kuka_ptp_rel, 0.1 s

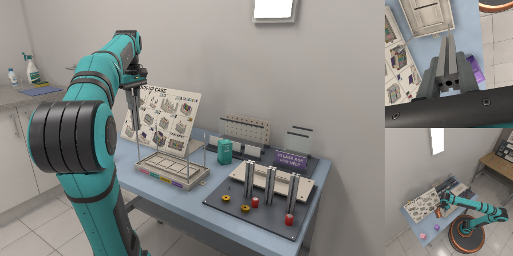R joints -26 -23 106 0 97 -53, 371 151 1095, 0 -1 -100, -98 19 0, 22. Base. Camera -402 -427 1377, 85 37 -37, 40 -92 -1

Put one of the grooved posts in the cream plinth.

PTP_REL {A1 0.00, A2 -0.09, A3 0.46, A4 0.00, A5 -0.36, A6 0.00}
GRIP(0.0)
